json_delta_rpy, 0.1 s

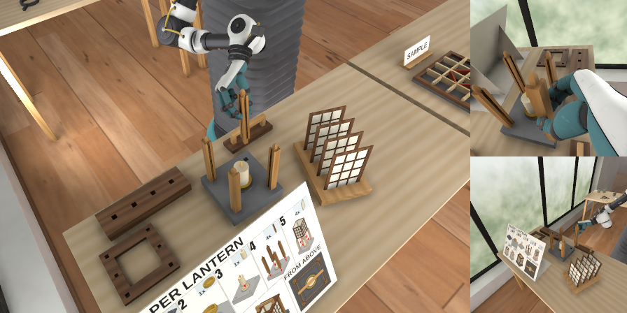R 422 -476 199, 70 -12 -70, -16 -99 0, 15, tips 16 32 125, 24 62 125, 5 61 125, -10 43 56, -22 42 51. Base. Camera 896 -908 833, -47 39 -79, 67 74 -3

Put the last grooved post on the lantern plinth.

{"arm": {"position": {"x": 9.0, "y": -5.7, "z": -5.5}, "rotation": {"roll": -0.7, "pitch": 0.1, "yaw": 1.5}, "grip": 0.01}}
